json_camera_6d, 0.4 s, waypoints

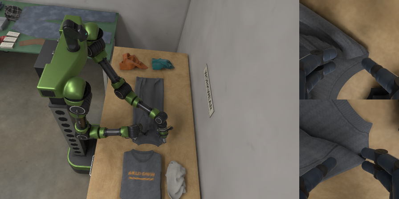R -102 278 1712, -11 52 85, -45 74 -50, 37, tips 0 -28 145, 12 27 147, -12 27 147. L 88 297 1722, -10 48 87, 40 82 -41, 38, tips 0 28 145, 12 -27 146, -12 -27 147. Base. Camera 2432, 10 -56 -82
{"right": {"position": [-0.102, 0.278, 1.712], "rotation": [0.887, 0.436, -0.154, -0.450, 0.737, -0.504], "gripper": 0.037, "thumb": [0.000, -0.028, 0.145], "index": [0.012, 0.027, 0.147], "middle": [-0.012, 0.027, 0.147]}, "left": {"position": [0.088, 0.297, 1.722], "rotation": [0.913, -0.305, 0.270, 0.396, 0.820, -0.413], "gripper": 0.038, "thumb": [0.000, 0.028, 0.145], "index": [0.012, -0.027, 0.146], "middle": [-0.012, -0.027, 0.147]}, "base": [0.000, 0.000, 0.000]}

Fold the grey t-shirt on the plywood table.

{"right": {"position": [-0.110, 0.302, 1.746], "rotation": [0.888, 0.434, -0.153, -0.448, 0.740, -0.501], "gripper": 0.037, "thumb": [0.000, -0.028, 0.146], "index": [0.012, 0.027, 0.147], "middle": [-0.012, 0.027, 0.147]}, "left": {"position": [0.088, 0.320, 1.756], "rotation": [0.914, -0.305, 0.269, 0.394, 0.824, -0.407], "gripper": 0.038, "thumb": [0.000, 0.028, 0.146], "index": [0.012, -0.027, 0.146], "middle": [-0.012, -0.028, 0.147]}, "base": [0.000, 0.000, 0.000]}
